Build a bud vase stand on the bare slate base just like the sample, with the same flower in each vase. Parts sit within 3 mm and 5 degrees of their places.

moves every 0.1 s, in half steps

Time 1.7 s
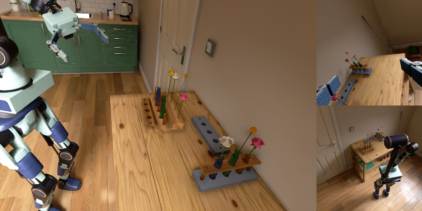C535 R447551395572536441432524431138e321485414

hold
hold
R500502498502502500500
R499504496506504499500
R499508494511508498500
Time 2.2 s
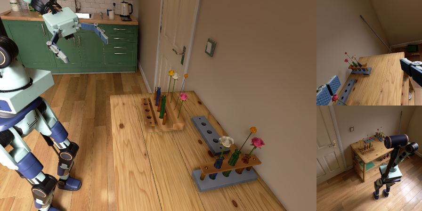C535 R447552394571537441431525433138e322485414

R499510492514512498500
R499514492519514497500
R500516490525516496500
R498518489527520496500
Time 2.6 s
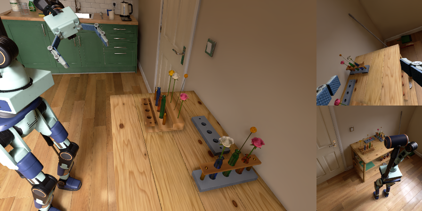C535 R447555393566545439425536445138e324484415

R500522490531524495500
R499526492534528493500e525494498
R499526494538530492500e525494496
R499528496540534490500e526494500
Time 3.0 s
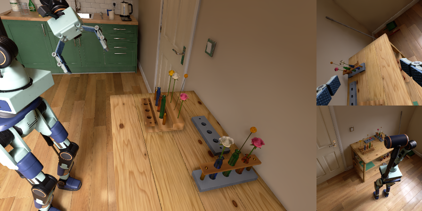C535 R446561390554559440418553478138e329483415

R500528500542536491500
R503530507546540491500
R506528511549542488500
R511526518549544488500
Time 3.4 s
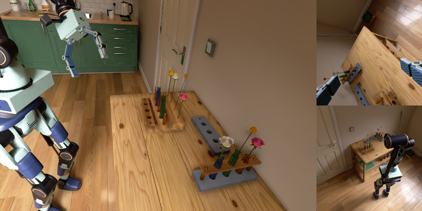C535 R447567392542575449423559524138e336482417

R518526529551546486500
R526524541551546486500
R534520554553544484500
R545516572556542483500
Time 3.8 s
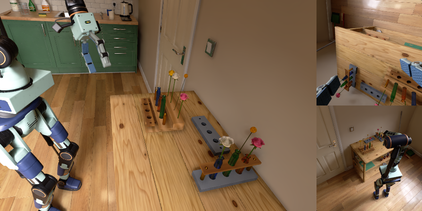C535 R454572403536587468446548569138e344481419

R558514594556536483500
R567514624558530481500
R573516652558524481500
R570516678560518481500
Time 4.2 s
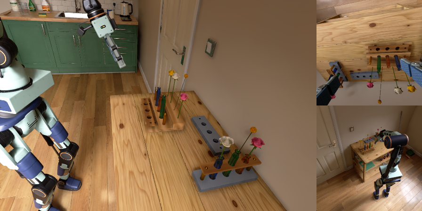C535 R468575432544590498470517594138e355481423

R565516697562514482500
R551510699561512484500e544508513
R540506693563516486500e545508507
R533498684566522491500e548510504
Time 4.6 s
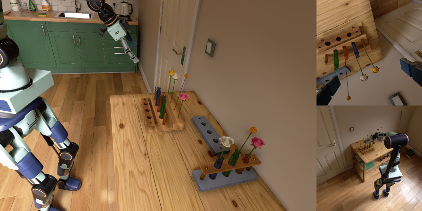C535 R479578474554578530484474595138e365483427

R524494664563526496500e546512503
R515490644562530502500e547512498
R508488623562536506500
R506488602559540512500
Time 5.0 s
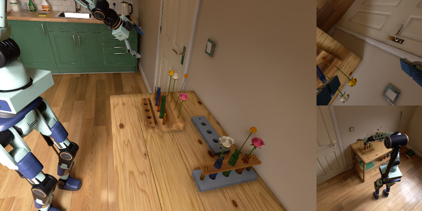C535 R482576502562562547510434575138e376485428

R499490581554542517500e545518483
R492494563551546522500e544518479
R482500546548548528500e545518473
R475504530541546533500e541518470
